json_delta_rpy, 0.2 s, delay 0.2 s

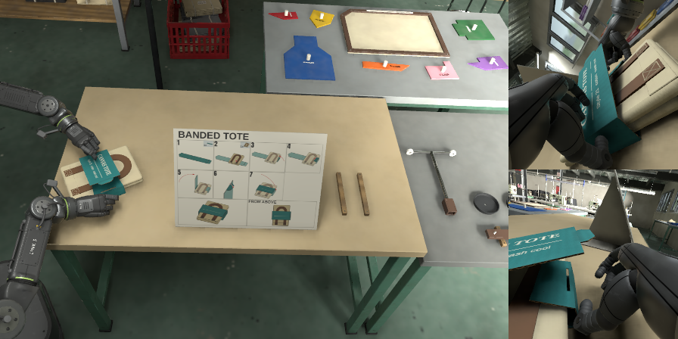R 554 -140 19, 54 34 -77, 79 -53 32, 21, tips 14 16 90, 14 63 91, 5 36 62, -8 34 55, -18 33 50. L 572 24 30, 25 -46 -85, -14 85 -50, 30, tips 13 -10 91, 13 -68 91, 5 -37 62, -9 -33 55, -18 -33 50. Base. Camera 446 -974 1157, 38 49 -79, 83 -55 6

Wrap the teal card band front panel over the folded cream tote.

{"right": {"position": {"x": -0.5, "y": -0.8, "z": 1.9}, "rotation": {"roll": -2.7, "pitch": -3.6, "yaw": 0.1}}, "left": {"position": {"x": 0.0, "y": -1.3, "z": -2.7}, "rotation": {"roll": 4.1, "pitch": 0.6, "yaw": -0.8}}}
